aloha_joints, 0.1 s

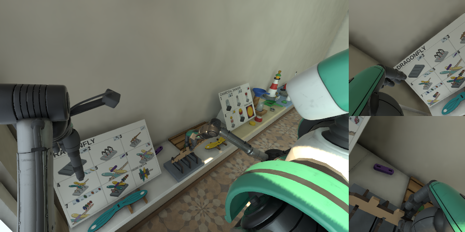R joints 22 13 -34 114 -2 -90 40, 481 -64 919, 3 4 -100, 100 -7 3, 1, tips 14 38 124, 23 53 126, 7 55 125, -10 42 56, -22 42 51. L joints 24 71 21 113 74 -101 15, 410 427 1203, 0 0 -100, -100 0 0, 96, tips 15 12 123, 21 -106 124, 4 -106 125, -13 -107 122, -28 -104 102. Torso joints 312. Base. Camera 54 424 1498, 65 -56 -51, -63 -77 4
[0.426, 1.231, 0.373, 1.974, 1.299, -1.766, 0.268, 1.00, 0.015, 0.012, 0.123, 0.021, -0.106, 0.124, 0.004, -0.106, 0.125, -0.013, -0.107, 0.122, -0.028, -0.104, 0.102, 0.381, 0.224, -0.585, 1.982, -0.029, -1.571, 0.700, 0.01, 0.014, 0.038, 0.124, 0.023, 0.053, 0.126, 0.007, 0.055, 0.125, -0.010, 0.042, 0.056, -0.022, 0.042, 0.051, 0.312, 0.000, 0.000, 0.000]

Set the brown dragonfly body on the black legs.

[0.426, 1.231, 0.372, 1.974, 1.299, -1.766, 0.268, 1.00, 0.015, 0.012, 0.123, 0.021, -0.106, 0.124, 0.004, -0.106, 0.125, -0.013, -0.107, 0.122, -0.028, -0.104, 0.102, 0.363, 0.223, -0.582, 1.982, -0.046, -1.552, 0.726, 0.00, 0.017, 0.052, 0.120, 0.022, 0.044, 0.122, 0.006, 0.048, 0.121, -0.010, 0.042, 0.057, -0.021, 0.042, 0.052, 0.312, 0.000, 0.000, 0.000]
